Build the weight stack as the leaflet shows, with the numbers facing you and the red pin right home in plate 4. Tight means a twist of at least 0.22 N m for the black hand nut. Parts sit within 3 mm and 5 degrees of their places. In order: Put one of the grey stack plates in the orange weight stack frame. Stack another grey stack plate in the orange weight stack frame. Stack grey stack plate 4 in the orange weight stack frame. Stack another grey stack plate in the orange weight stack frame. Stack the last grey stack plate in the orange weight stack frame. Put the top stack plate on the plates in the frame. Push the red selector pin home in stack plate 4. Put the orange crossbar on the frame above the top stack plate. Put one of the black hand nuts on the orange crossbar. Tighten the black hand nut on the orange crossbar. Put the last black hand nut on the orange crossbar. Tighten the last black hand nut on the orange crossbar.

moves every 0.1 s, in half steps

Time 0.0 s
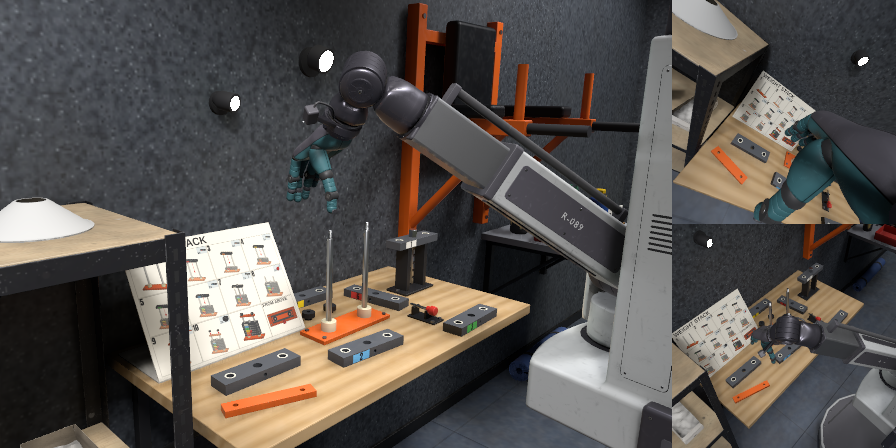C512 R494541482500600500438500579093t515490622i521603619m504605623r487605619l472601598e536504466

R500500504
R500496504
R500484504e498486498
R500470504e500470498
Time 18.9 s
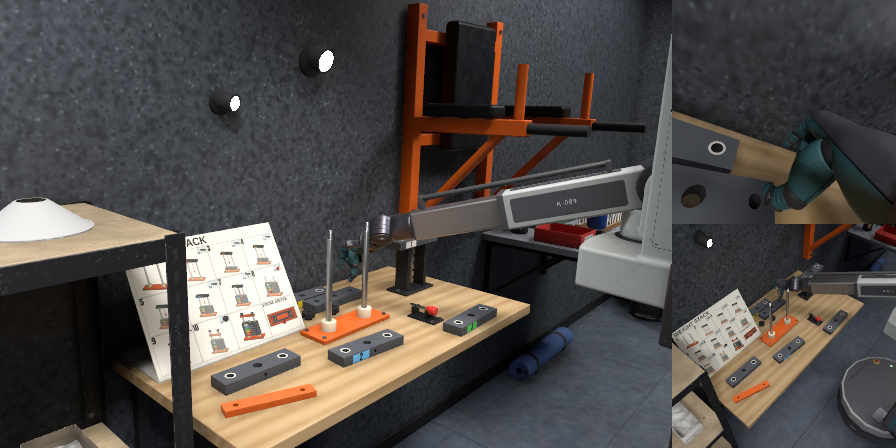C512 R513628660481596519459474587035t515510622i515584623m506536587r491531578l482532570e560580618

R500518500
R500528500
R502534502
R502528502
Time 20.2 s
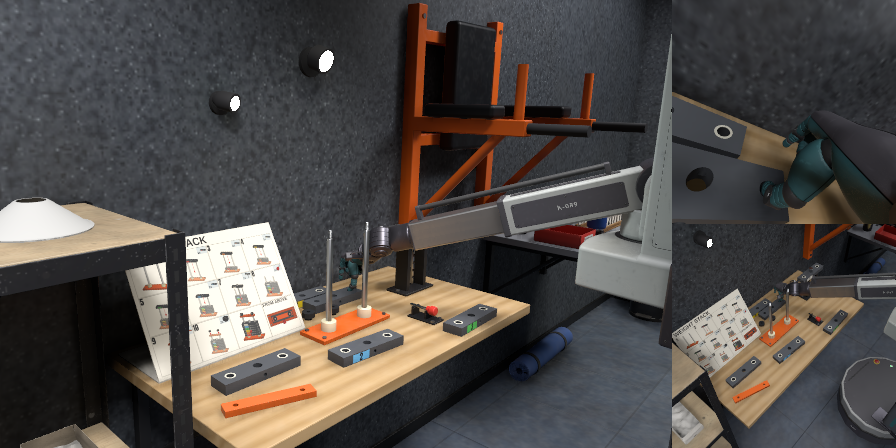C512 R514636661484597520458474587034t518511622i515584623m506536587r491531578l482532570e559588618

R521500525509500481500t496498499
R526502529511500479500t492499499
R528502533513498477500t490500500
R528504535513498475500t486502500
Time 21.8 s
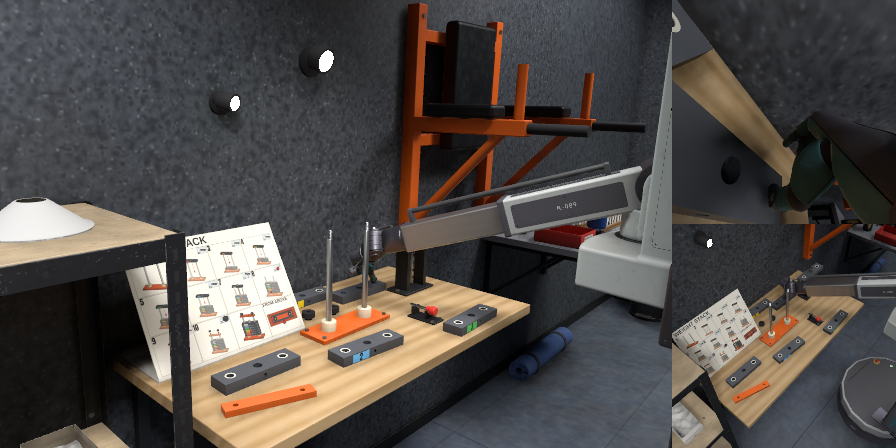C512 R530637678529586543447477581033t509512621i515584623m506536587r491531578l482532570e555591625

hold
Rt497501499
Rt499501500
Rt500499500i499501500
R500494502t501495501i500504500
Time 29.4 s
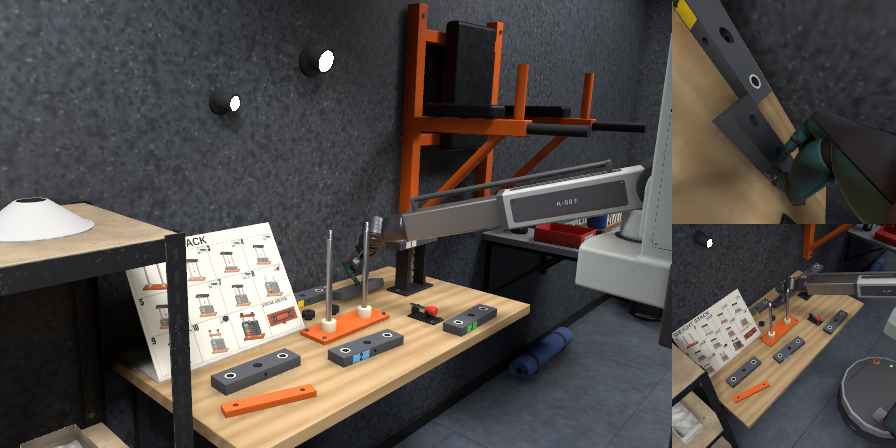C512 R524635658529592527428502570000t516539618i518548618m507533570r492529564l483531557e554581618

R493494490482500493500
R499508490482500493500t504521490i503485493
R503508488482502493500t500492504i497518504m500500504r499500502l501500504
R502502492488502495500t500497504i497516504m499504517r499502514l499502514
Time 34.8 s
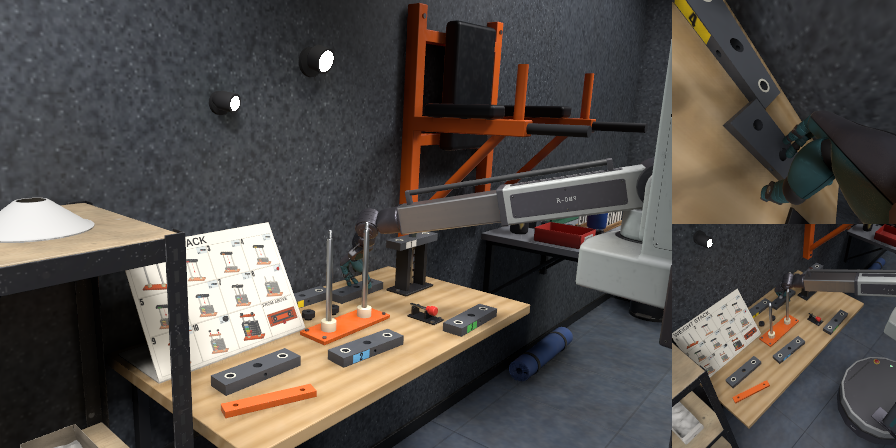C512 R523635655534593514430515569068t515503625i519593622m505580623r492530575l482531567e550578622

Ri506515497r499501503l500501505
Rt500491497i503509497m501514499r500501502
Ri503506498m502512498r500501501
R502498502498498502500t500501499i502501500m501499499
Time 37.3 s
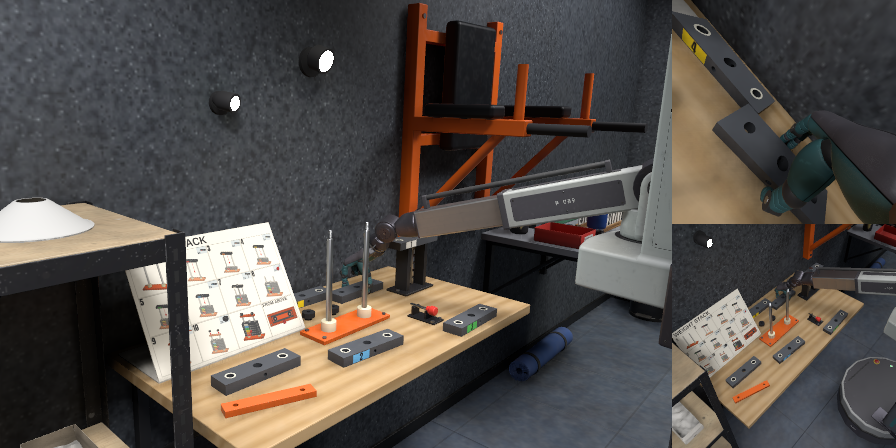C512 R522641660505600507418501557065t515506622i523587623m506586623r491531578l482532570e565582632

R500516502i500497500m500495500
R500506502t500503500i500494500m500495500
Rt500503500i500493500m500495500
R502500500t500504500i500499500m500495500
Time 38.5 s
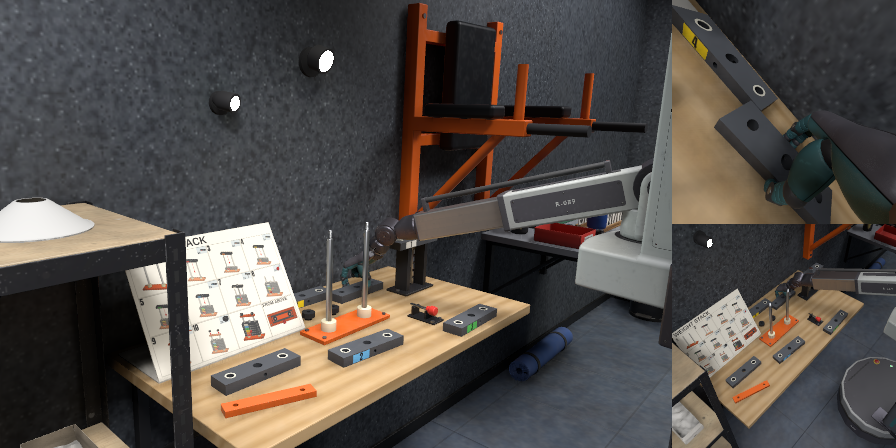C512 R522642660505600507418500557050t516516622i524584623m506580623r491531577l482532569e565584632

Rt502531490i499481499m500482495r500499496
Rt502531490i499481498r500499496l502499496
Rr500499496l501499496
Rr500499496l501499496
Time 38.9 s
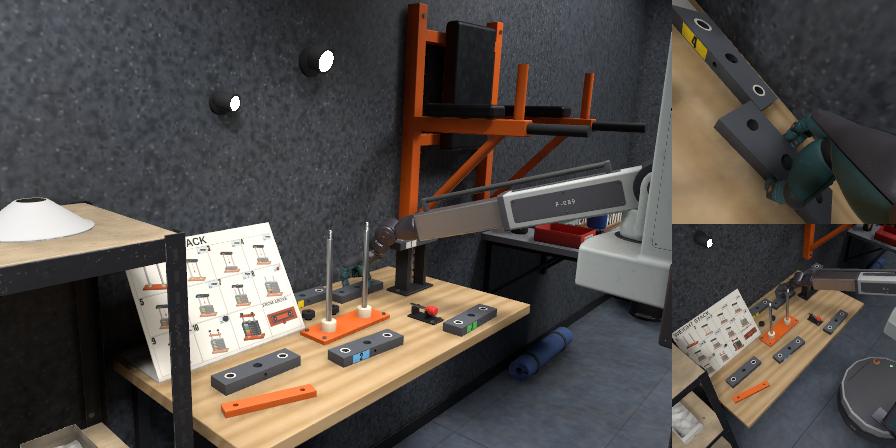C512 R522642660505600507418500557048t516517622i524583623m507579623r492530573l483530563e565584632

R502496502r500499496l501500496
R502492502r500499496l501500497
R500488500r500499496
R500484500t502531490r500499496l500500498
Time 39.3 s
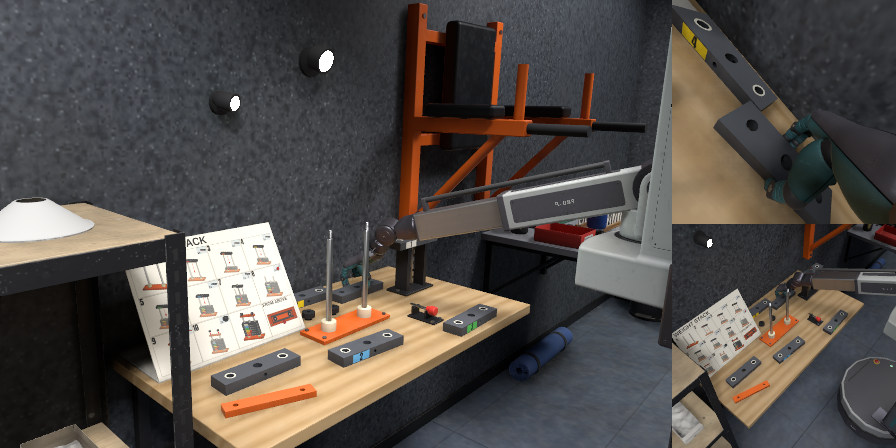C512 R522642660505600506418501557049t516517622i524582623m507579623r492529569l484530560e565584632

R500478500
R500474502i498482499r500500496l500501499
R502476502
R502480500
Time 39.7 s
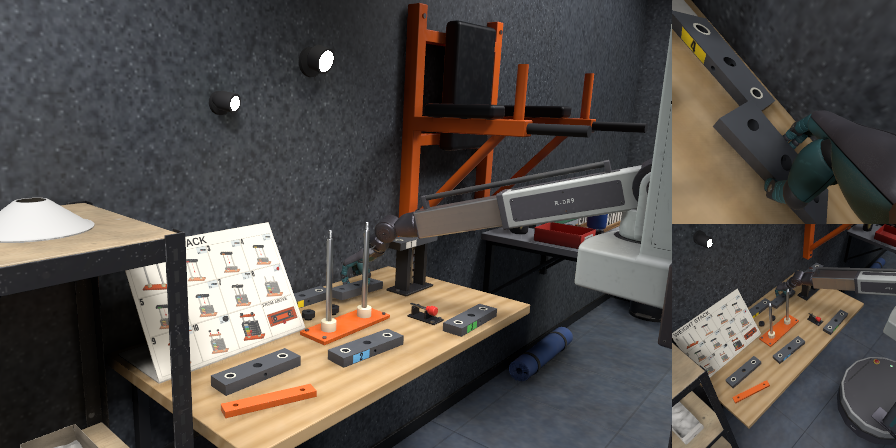C512 R522640660505600506418501557049t516517622i524582623m507579623r492528566l483531557e565582632

R502472500
Rr500500497l501500500
hold
hold
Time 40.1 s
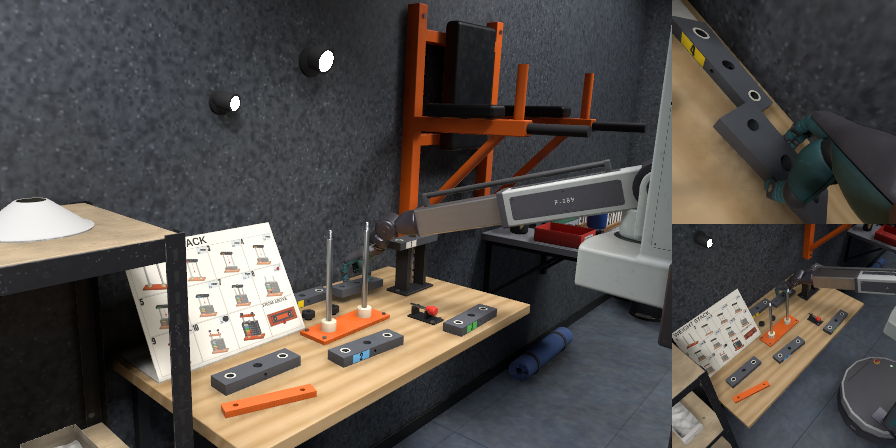C512 R522638660505600506418501557049t516517622i523582623m507579623r492528565l483531557e565581632

hold
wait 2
R502486500
R502484498
hold
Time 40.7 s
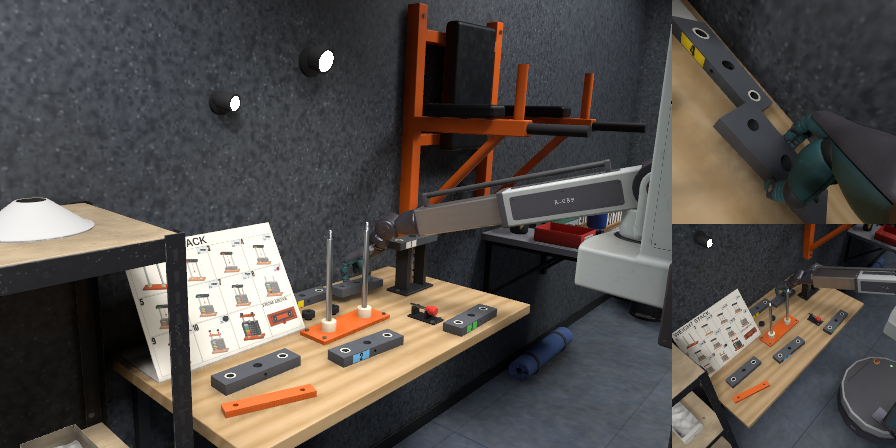C512 R522638660505600506418501557049t516517622i523582623m507579623r492528564l483531557e565581632

hold
hold
hold
hold
R502488500
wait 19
R502472500
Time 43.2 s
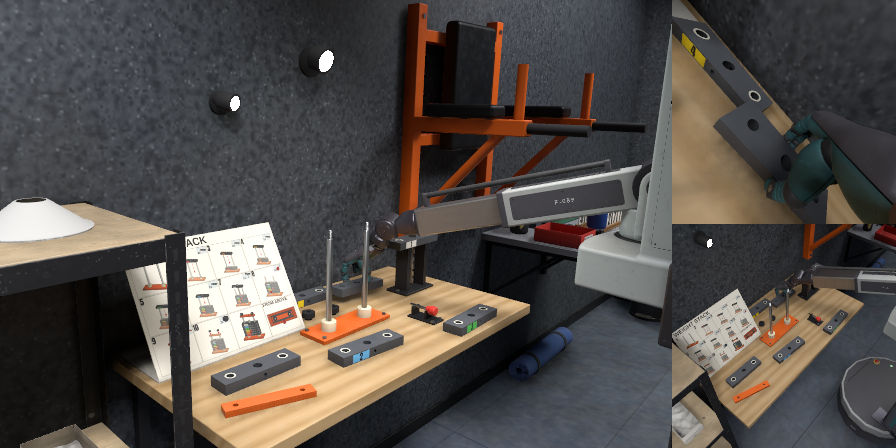C512 R522638660505600506418501557049t516517622i523582623m507579623r492528564l483531557e565581632

R502456500
R502444500
R504442500
R502432500500502498500
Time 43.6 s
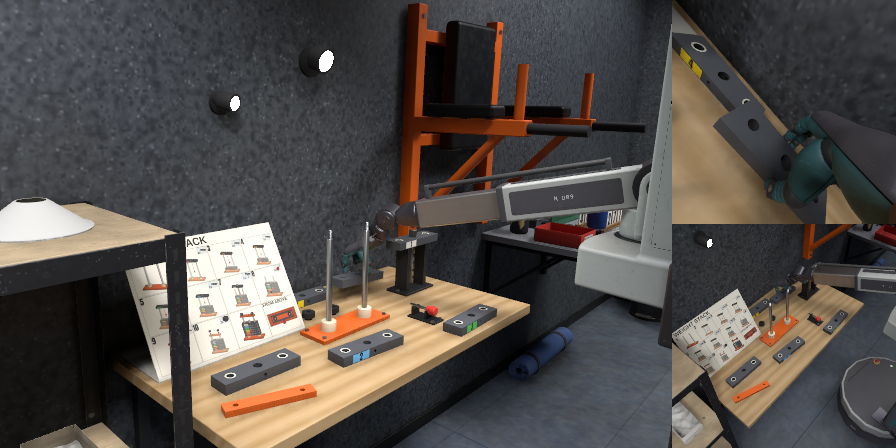C512 R522630660505600506418501557049t516516622i523582623m507579623r492528564l483531557e566574632

R502424500
R500416500502502500500
R502412500502504500500
R500410500500506500500
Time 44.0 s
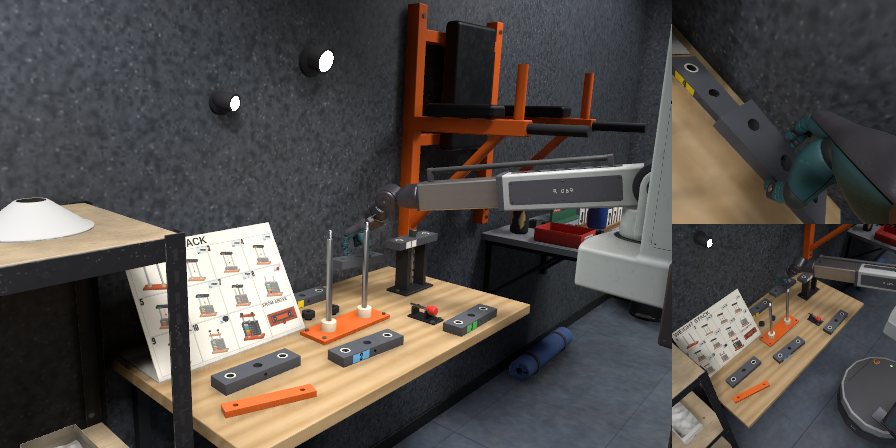C512 R522615660506600507419501559049t516516622i523582623m507579623r492528564l483531557e565561631

R500412500500506500500
R500414500500508500500
R502414500500512500500
R504414498502518500500
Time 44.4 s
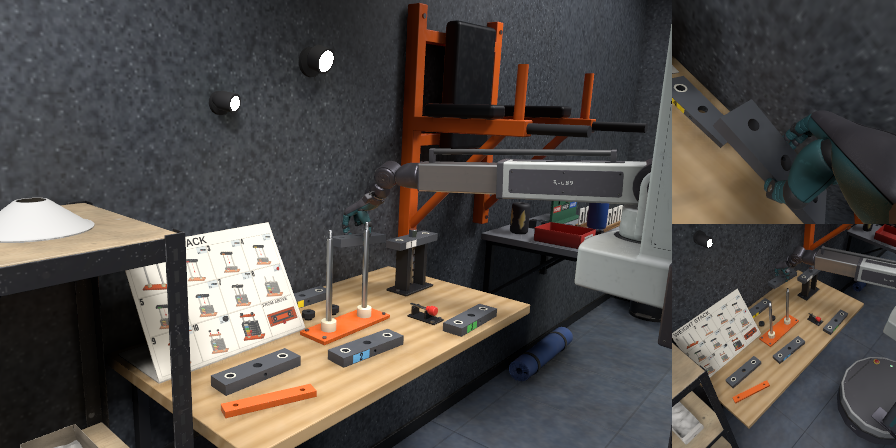C512 R521598660506600506423501564049t516516622i523582623m507579623r492528564l483531557e564546630

R506420496502522500500
R512436493502528500500
R517456489502532498500
R523474485502532498500
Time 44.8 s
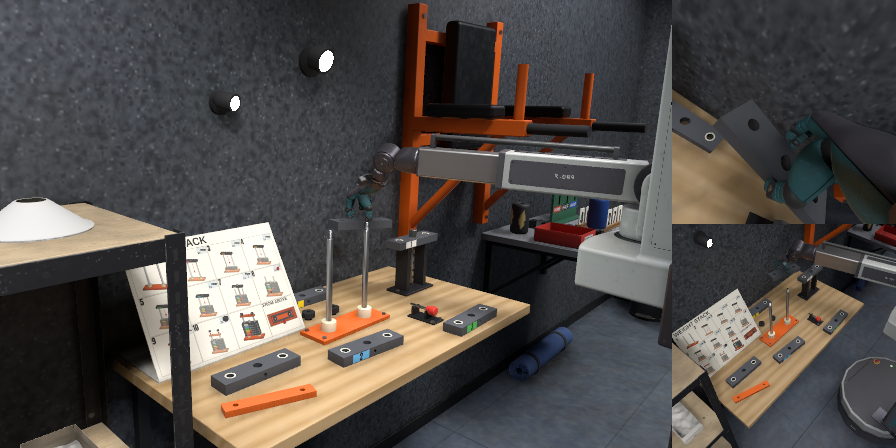C512 R523587658508600506438500578049t516516622i523582623m507579623r492528564l483531557e562537625

R531486484502532500500
R541492480500532500500
R549492475500530498500
R556494471502530496500
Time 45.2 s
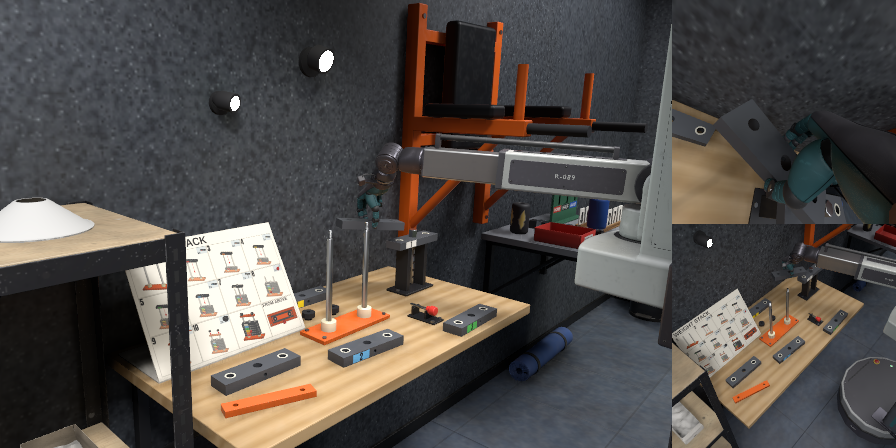C512 R530587655509600504456500590049t516516622i523582623m507579623r492528564l483531557e565537618

R562494469502530498500
R566494466500530498500
R568508470498530498500t502527490i499484497m499486497
R568516470498528496500t501511496i500488497m499490498
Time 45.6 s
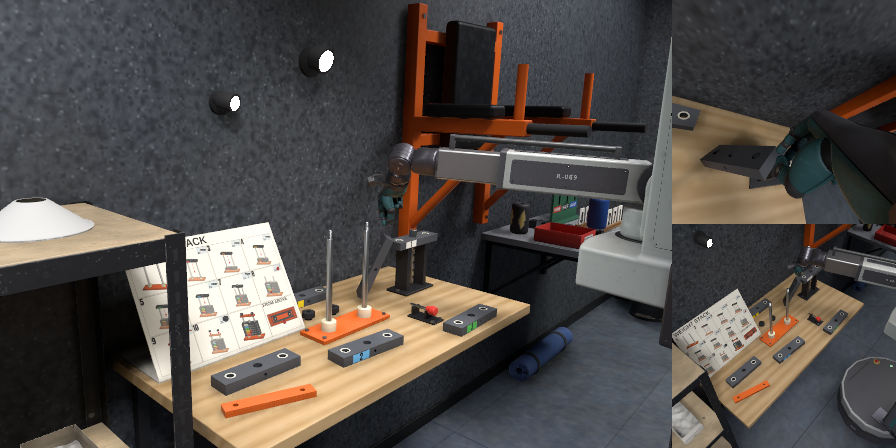C512 R545587647510599503480499598000t518548612i522563621m506561618r492528564l483531557e573537610

R557512477500522496500t497481510i502506502m500509505r499503513l499502514
R529506488t497481510i502506502m501510505
R506502498498502498500t498487508i501504502m501505505r499503511
Rt499501502i500497500m500498501
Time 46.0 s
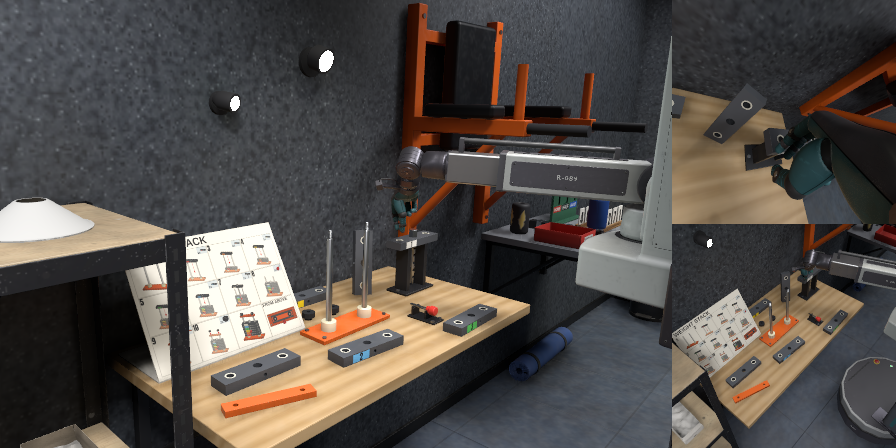C512 R553588643511599502490499599017t515534621i524566623m506566622r491531577l482532569e577539606

Rt500505501i500496500m500496501
R500500502500500500500t500505500i500495499m500495500
Rt500504500m500495500
Rt500504500i500497500m500494500
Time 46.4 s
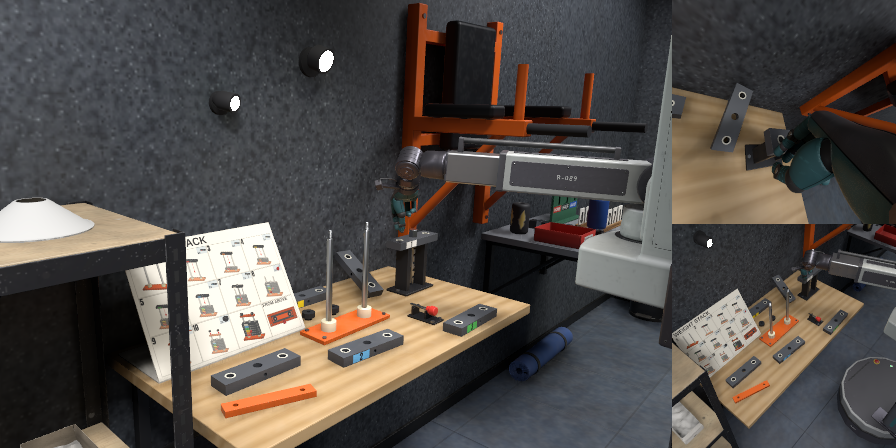C512 R552588643511599502490499599006t515539622i524560622m506560623r491532579l482532570e577538606

Rt500504500i500499500m500494500
Rt500504500m500495500
Rt500498500i500498500m500499500
R493504510502494498500t500491500i500502501m500506500
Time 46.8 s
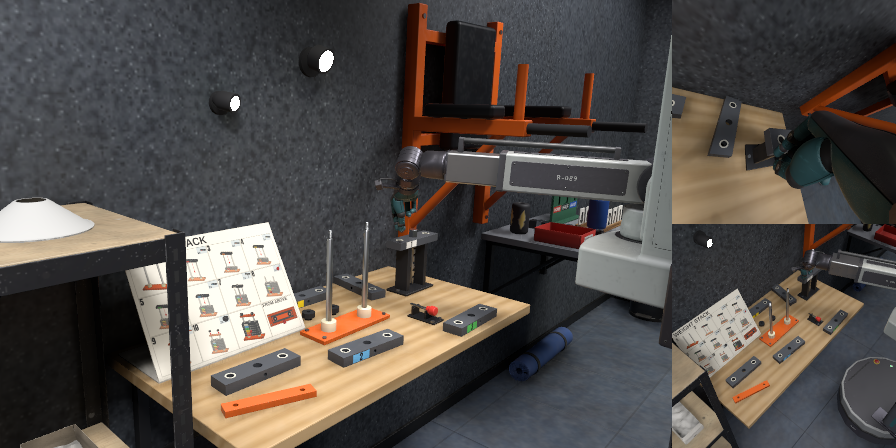C512 R552588643511599502490499599000t515543622i524559622m506554623r491532579l482532570e577538606

R479512523504484498500t500488500i500506501m500510500
R456528540510468495500t500487500i500510501m500512500
R437542556516454491500t500488500i500512501m500512500
R425558558520446491500t500488500i500513501m500512500
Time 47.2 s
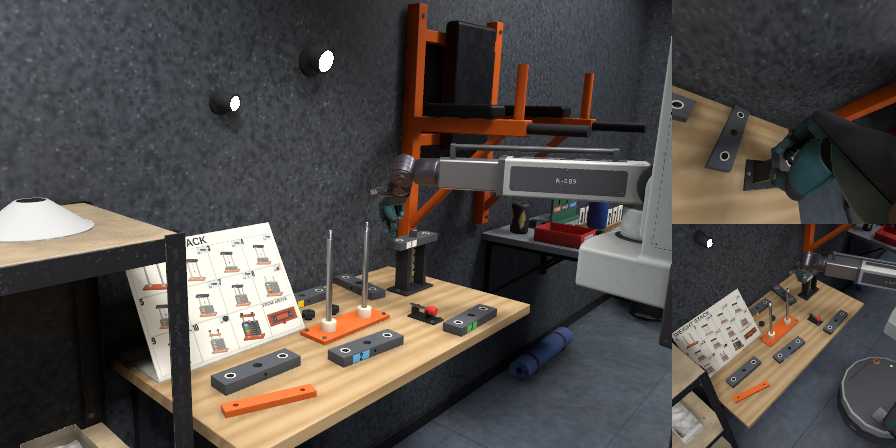C512 R544594651515598511468494595024t515528622i524568624m506567623r491532579l482532570e572545611

R423568552522444493500t500488500i500513500m500511500
R434580542524442497500t500488500i500511499m500511500
R448590529524438499500t500489500i500508499m500510500
R467596514522440501500
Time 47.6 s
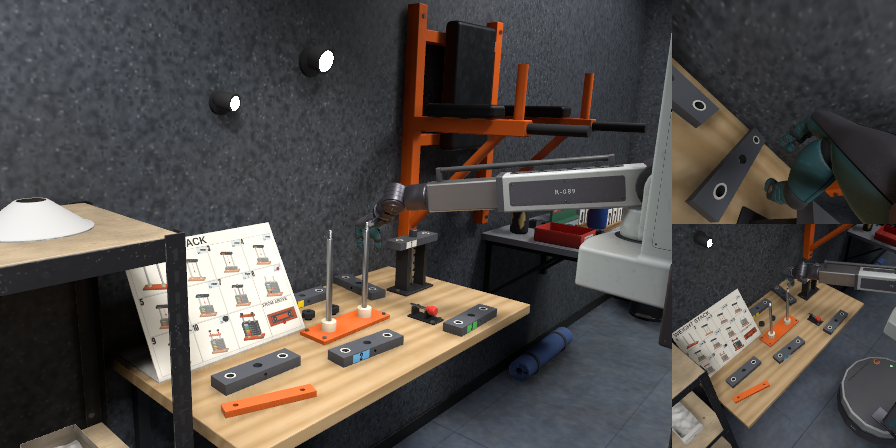C512 R529611661510594533431482570052t515514622i524582624m506581623r491532579l482532570e568563617

R484598503518448503500
R496580498510464503500
R502556498504480504500
R502530500502492502500
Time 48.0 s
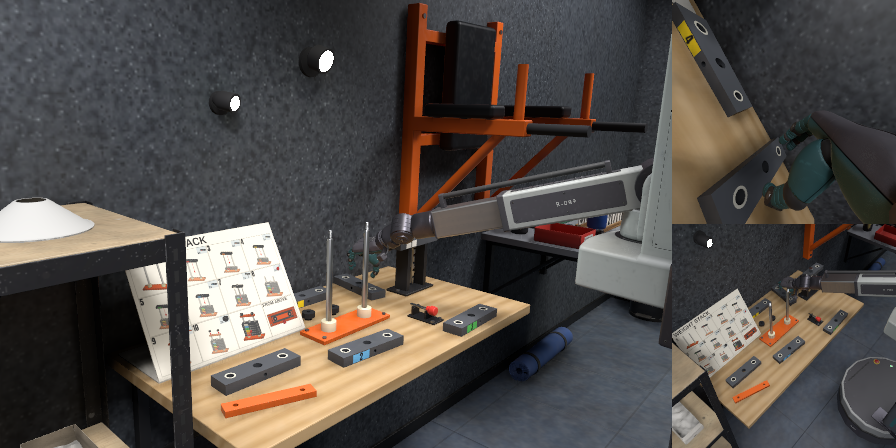C512 R526627661498590543415476547058t515511622i524584623m506584623r491532579l482532570e574580619

R502512502
hold
hold
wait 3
R500500502
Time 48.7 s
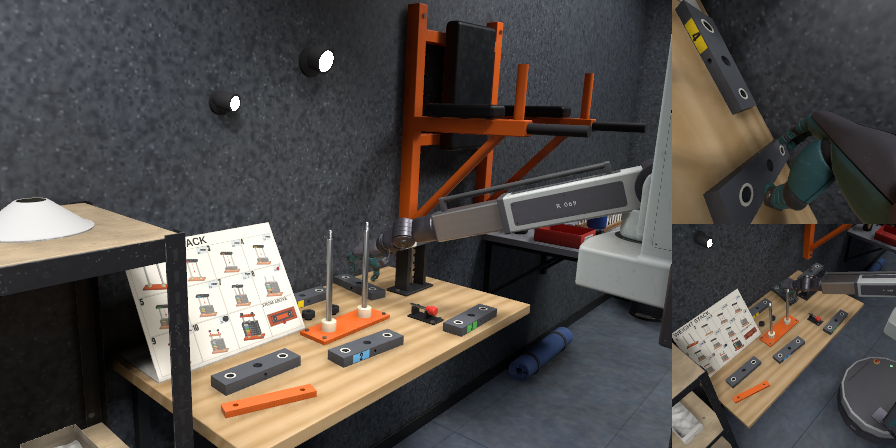C512 R527629661498590543415476546058t515511622i524584623m506584623r491532579l482532570e575582619

R498502504
hold
R500500502
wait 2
R502506500
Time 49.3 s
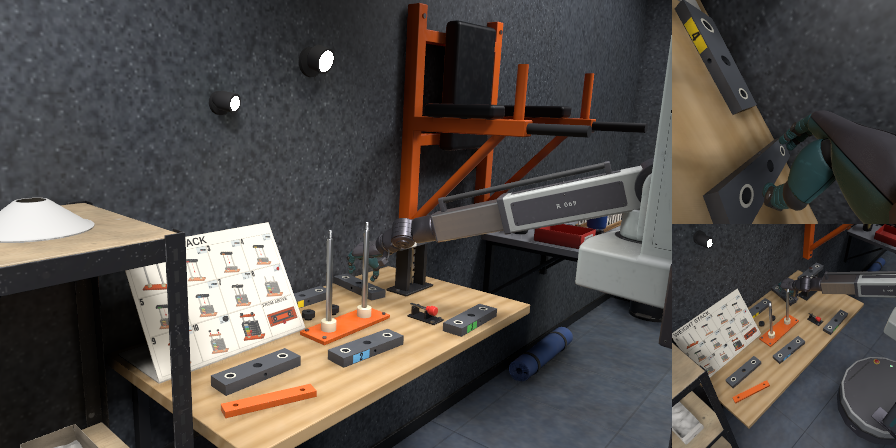C512 R526629661498590543415476546058t515511622i524584623m506584623r491532579l482532570e574582619

R502514498
R502522496
R504528496
R504526498
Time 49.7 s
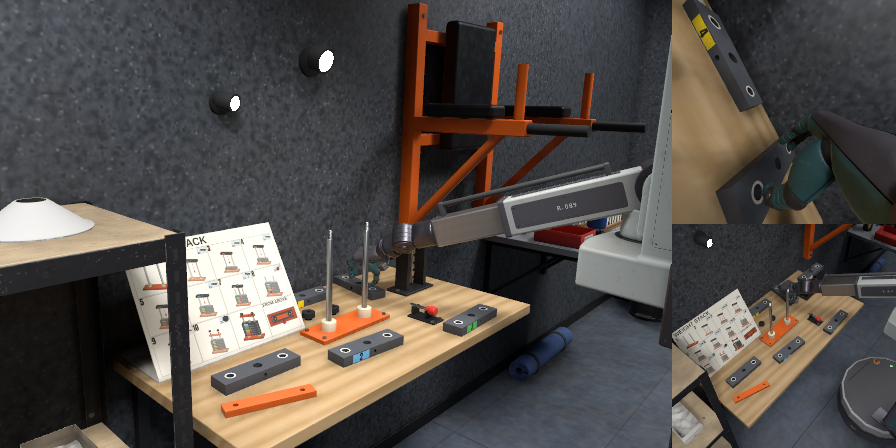C512 R527634660498590543415476546058t515511622i524584623m506584623r491532579l482532570e575586618

R502518500
R500512500
R500508502
hold
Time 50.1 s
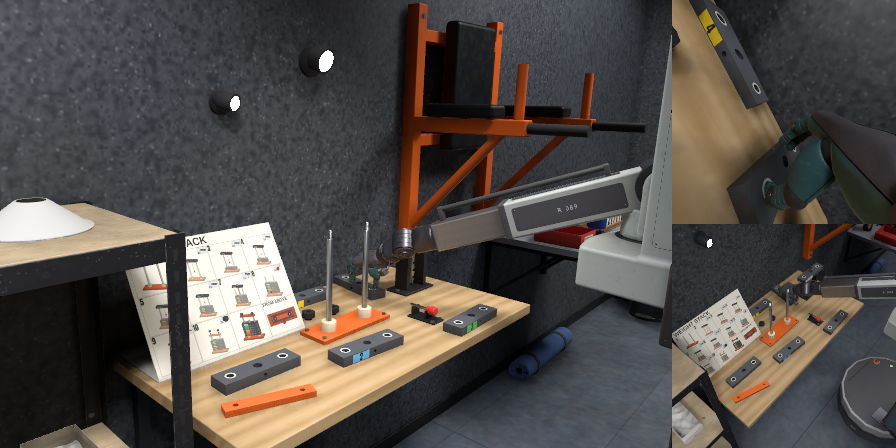C512 R527637660498590543415476546057t514512622i524584623m506584623r491532579l482532570e575588618

R502502502
Rt501497500
hold
Rt501496500
R502502496500498500500t501495500
R505502488498496500500
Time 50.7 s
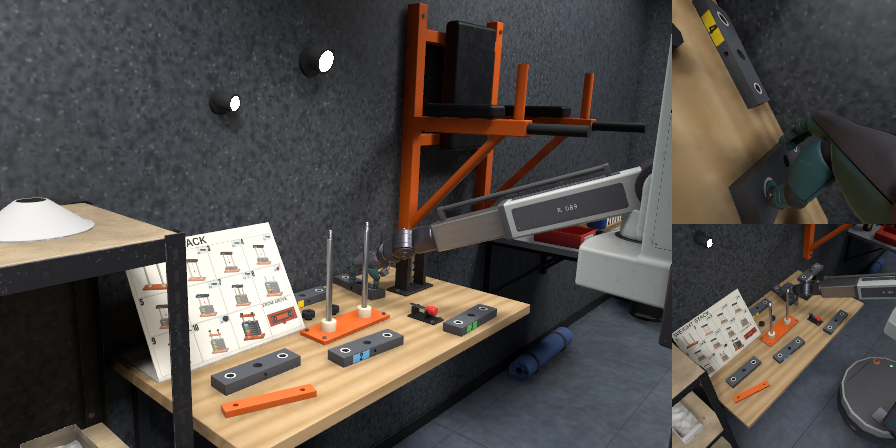C512 R527637659497590543414476545055t513515621i524584623m506584623r491532579l482532570e575588618

R509500475498494502500t502493501
R510500465498492502500t504491501
R512502461496490502500t506487501
R512500457496492502500t509483501
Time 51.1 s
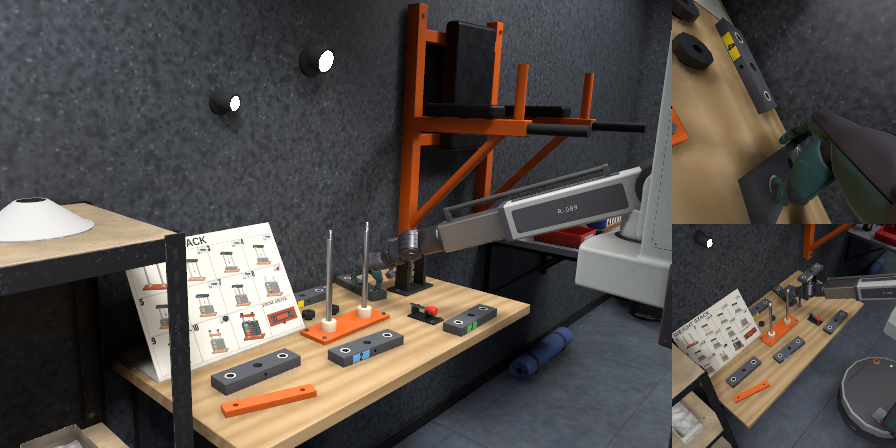C512 R529637653494591541411476539049t509520621i524584623m506584623r491532579l482532570e579588615

R512500457496492502500t511481501
R512500457494492502500t512480501
R502500464494488502500t514480501
R488502471496480502500t515479500
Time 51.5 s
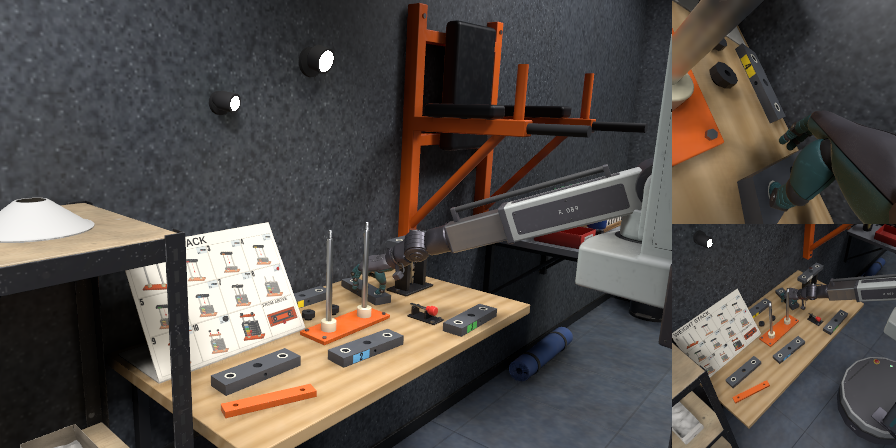C512 R529637645489592539408476531055t508514621i524584623m506584623r491532579l482532570e583587610

R475502477496476502500t517480500
R467504486498476500500t520483499
R463504490498476500500t522489499
R462504494496476502500t524495499
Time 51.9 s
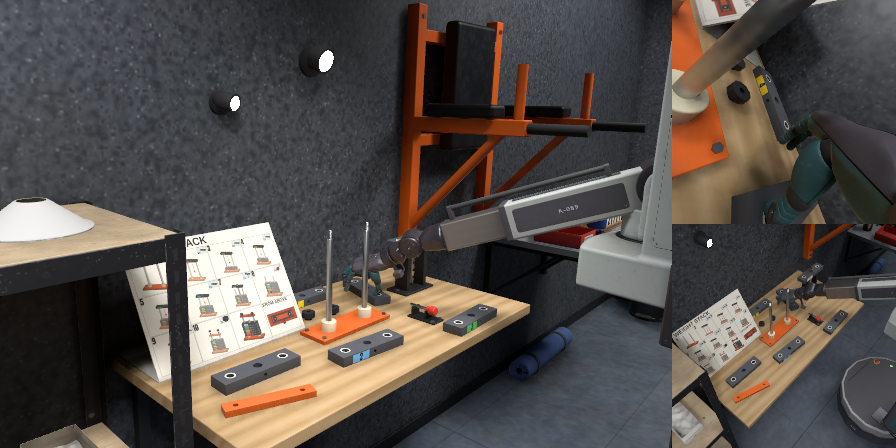C512 R522636642483592536403478513074t508495620i524584623m506584623r491532579l482532570e580587613

R458506496496476504500t525503499
R456510496498474506500
R454512495498474506500t519508500
R450514495498474506500t516510500
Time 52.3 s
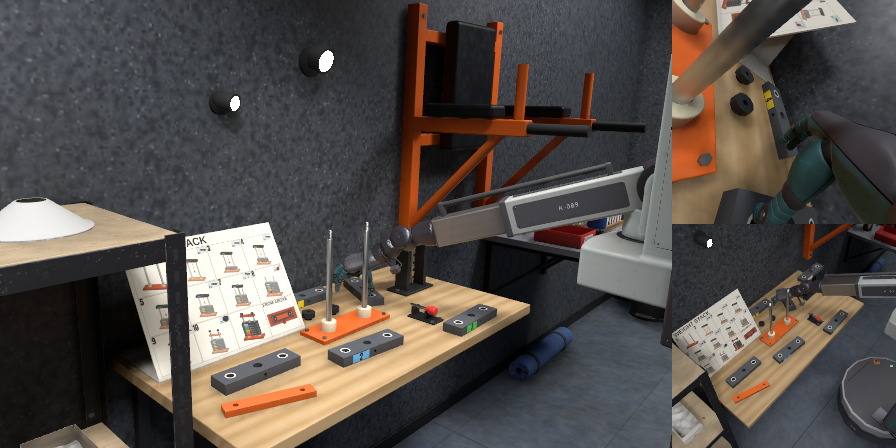C512 R515635641479593531402480494081t518488619i524584623m506584623r491532579l482532570e574586619

R450514495497474510500t513510500
R454514495497476512500t509512500
R460516496499482512500
R468516498499486512500t505512501
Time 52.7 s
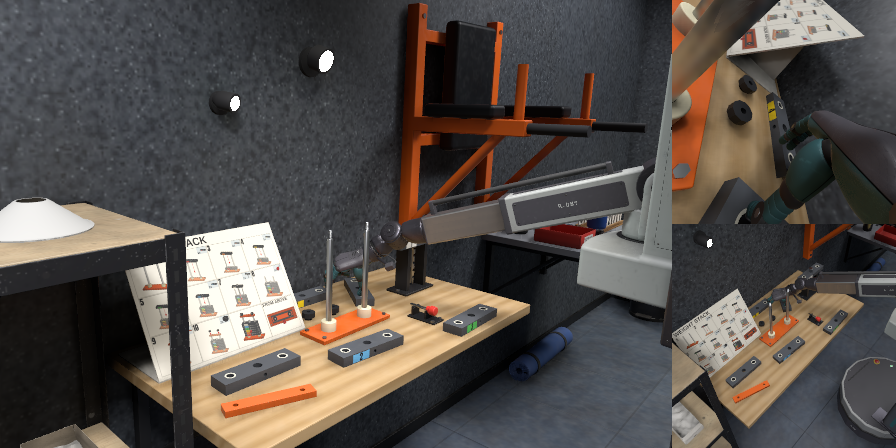C512 R509635640475593528404480481081t524488619i524584623m506584623r491532579l482532570e568585624

R476518497t502512501
hold
Rt500512501
Rt498512501
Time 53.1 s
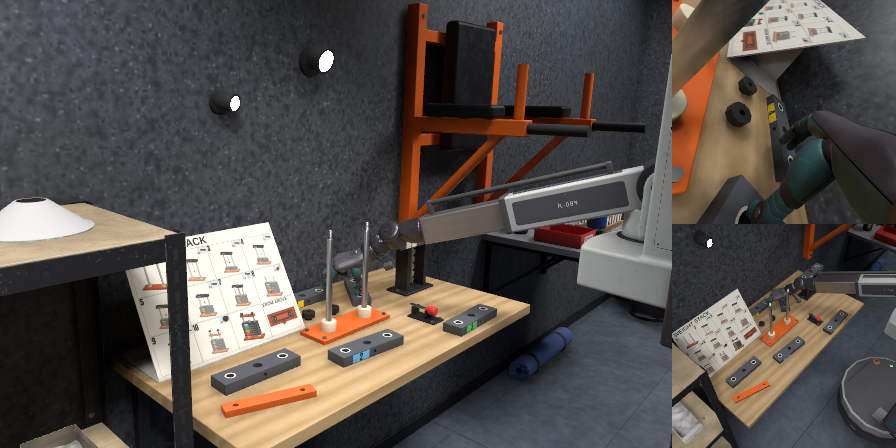C512 R508635640475593527404480479080t523489619i524584623m506584623r491532579l482532570e567585625

Rt497512501
Rt495512501
Rt494511501
Rt493512501
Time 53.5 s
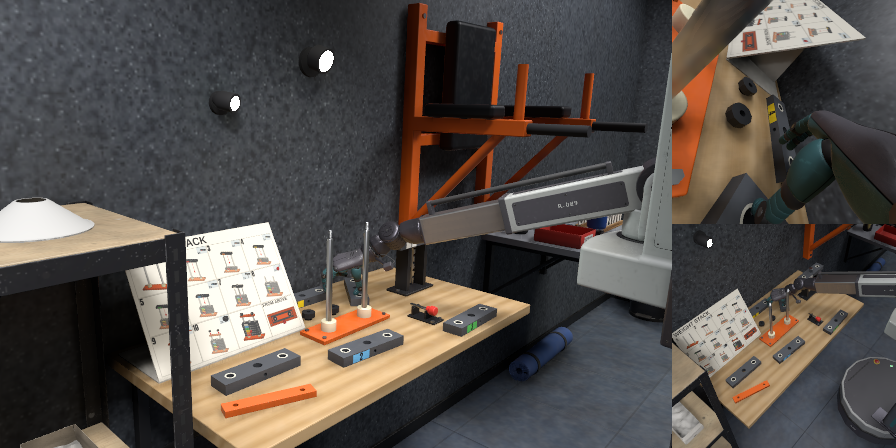C512 R507635639475593527404480480077t519492620i524584623m506584623r491532579l482532570e567586625

R490516501t492511500
R502510500t492510500
R518504501t494508500
R526494501498496508500t496506500
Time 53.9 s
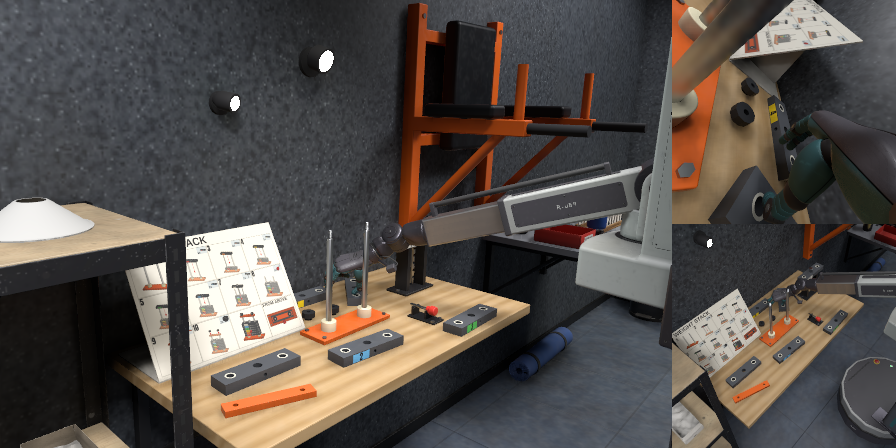C512 R510635639472592526405477479066t511503620i524584623m506584623r491532579l482532570e570586624

R526482497t498503499
R522472497t502506501
R516466499t504507502
R508466500t505506502
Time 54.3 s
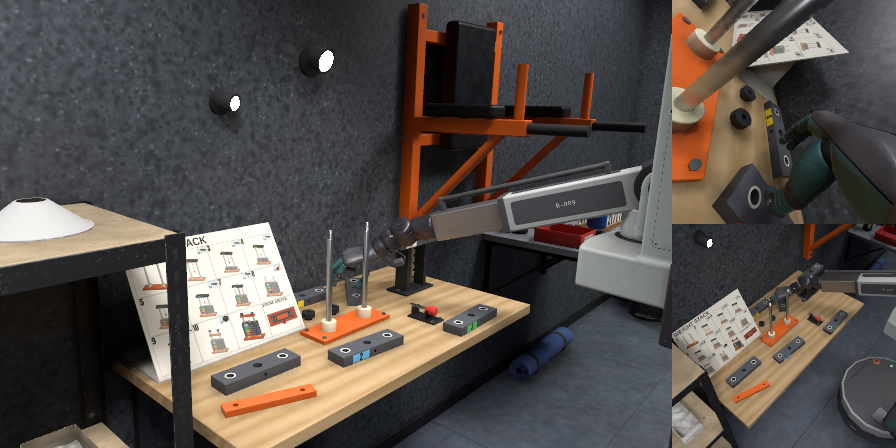C512 R514629638470592526406475478060t513509621i524584623m506584623r491532579l482532570e575582624

R504468502t503503501
R502478502
hold
hold
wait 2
